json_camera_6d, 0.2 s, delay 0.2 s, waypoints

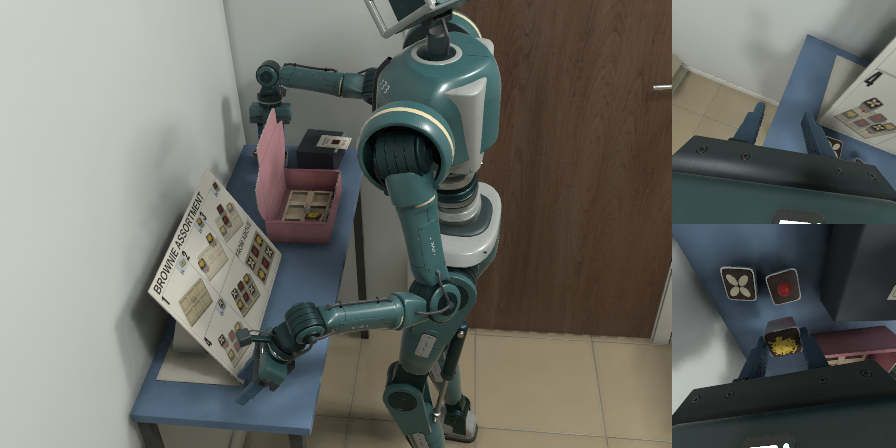R -181 -221 2195, 0 89 46, 100 3 -7, 42. L -180 315 1510, -59 65 48, -4 -61 79, 52. Base. Camera 1273, -6 -78 -62
{"right": {"position": [-0.181, -0.221, 2.195], "rotation": [0.072, -0.457, 0.887, 0.997, 0.030, -0.065], "gripper": 0.042}, "left": {"position": [-0.180, 0.315, 1.510], "rotation": [-0.806, -0.446, -0.390, -0.041, -0.614, 0.788], "gripper": 0.052}, "base": [0.000, 0.000, 0.000]}

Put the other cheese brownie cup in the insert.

{"right": {"position": [-0.142, -0.245, 2.189], "rotation": [0.348, -0.430, 0.833, 0.934, 0.232, -0.271], "gripper": 0.039}, "left": {"position": [-0.180, 0.315, 1.510], "rotation": [-0.805, -0.448, -0.389, -0.044, -0.609, 0.792], "gripper": 0.051}, "base": [0.000, 0.000, 0.000]}
